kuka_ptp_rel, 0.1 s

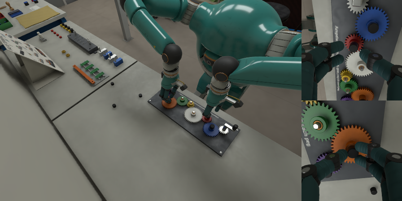R joints 141 47 -100 112 105 -68 83, 437 -11 56, 7 1 -100, 99 12 7, 10, tips 0 -15 145, 12 13 147, -12 12 147. L joints 149 78 -110 130 -65 73 78, 379 176 91, -8 -1 -100, 99 11 -8, 23, tips 0 21 145, 12 -20 147, -12 -20 146. Torso joints 352. Base. Camera 747 326 639, -32 -52 -79, -77 62 -10

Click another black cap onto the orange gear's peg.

R: PTP_REL {A1 -0.02, A2 0.02, A3 0.00, A4 -0.06, A5 0.02, A6 -0.01, A7 -0.08}
R: GRIP(14.6)
R: SET_thumb({thumb_x 0.0, thumb_y -1.4, thumb_z -0.3})
R: SET_index({index_x 0.0, index_y 1.8, index_z -0.3})
R: SET_middle({middle_x 0.0, middle_y 1.5, middle_z -0.2})
L: GRIP(23.1)
